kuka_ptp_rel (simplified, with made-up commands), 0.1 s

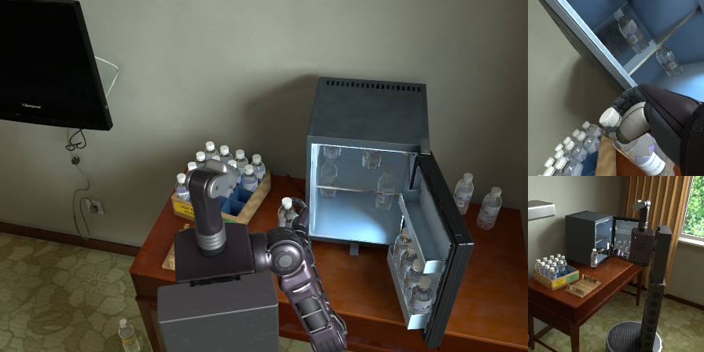R joints -21 19 6 131 -21 -29 126, 446 -245 227, 89 45 -9, 45 -89 2, 24, tips 13 20 104, 20 58 105, 5 55 105, -8 36 47, -18 35 42. Torso joints 700. Base. Camera -759 -31 1425, 75 -9 -66, -15 -99 -3

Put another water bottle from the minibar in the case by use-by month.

PTP_REL {A1 4.43, A2 1.49, A3 -2.99, A4 -1.39, A5 2.29, A6 -1.57, A7 -1.66}
GRIP(9.2)
